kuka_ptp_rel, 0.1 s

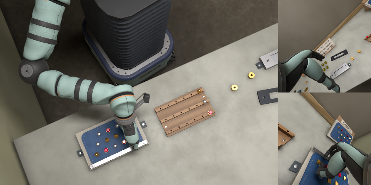R joints 45 59 -37 104 63 -96 96, 560 -311 40, 0 -1 -100, 93 -37 0, 11, tips 14 23 90, 14 57 91, 5 37 62. L joints 77 82 -37 118 112 -107 88, 494 265 295, 0 0 -100, -100 0 0, 81, tips 13 10 103, 18 -89 104, 3 -90 105. Torso joints 220. Base. Camera 702 -375 1265, -21 13 -97, 54 84 0

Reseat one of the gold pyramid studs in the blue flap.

R: PTP_REL {A1 -0.78, A2 0.52, A3 0.08, A4 0.00, A5 -0.58, A6 2.58, A7 -2.86}
R: GRIP(10.5)
R: SET_thumb({thumb_x 0.0, thumb_y 1.2, thumb_z -0.1})
R: SET_index({index_x 0.1, index_y -1.1, index_z 0.0})
L: PTP_REL {A1 0.04, A2 0.00, A3 -0.02, A4 0.03, A5 0.02, A6 -0.03, A7 0.05}
